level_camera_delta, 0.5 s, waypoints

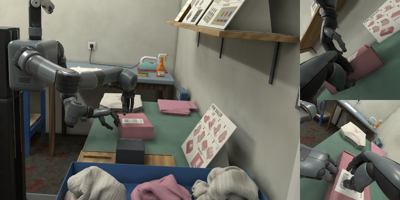R -96 500 1613, -1 100 -4, 2 4 100, 25, tips 17 26 124, 25 68 125, 6 68 125, -14 68 121. L -151 579 1596, 55 81 20, -76 59 -28, 16, tips 16 -30 123, 25 -63 125, 6 -63 125, -14 -64 120. Base. Camera 626, 2 26 97, 100 -8 0

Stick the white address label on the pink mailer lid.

R512495464503508499536t500480500i501519500m500519500r499518500 L489463540499505507537t500521500i502479500m500482500r499483501
